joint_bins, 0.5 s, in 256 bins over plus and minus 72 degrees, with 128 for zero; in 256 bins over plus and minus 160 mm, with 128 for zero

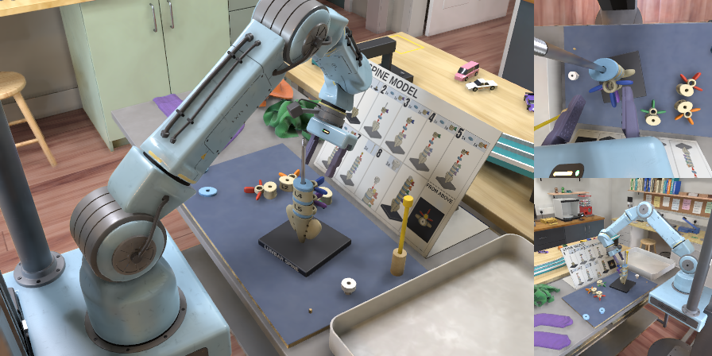R joints -5 49 21 88 -39 97 -14, 503 157 217, -56 -12 -82, -23 97 1, 57. Torso joints 574. Base. Camera -49 -666 871, 39 72 -58, 87 -49 -2

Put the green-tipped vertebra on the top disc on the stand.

126 129 127 117 123 141 121 202 128 128 128 128
